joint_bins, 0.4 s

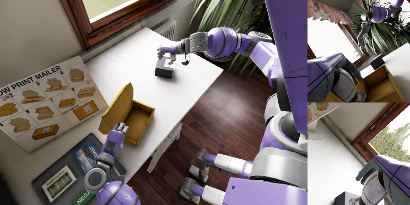R joints 81 66 -50 123 35 -77 50, 546 -285 942, 20 -18 -96, 98 -1 21, 42, tips 15 19 124, 21 75 126, 4 75 125, -12 76 122. L joints 48 29 -10 86 106 -70 -77, 519 117 832, 20 -64 -74, -19 72 -67, 20, tips 15 -29 124, 21 -64 125, 4 -64 125, -13 -66 121. Torso joints 379. Base. Camera 302 250 1464, 26 -46 -85, -85 -53 3

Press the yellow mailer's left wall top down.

128 128 128 128 128 128 128 112 128 128 128 128 128 128 128 128 128 128 128 128 117 112 142 111 147 127 100 54 128 128 128 128 128 128 128 128 128 128 128 128 128 128 128 128
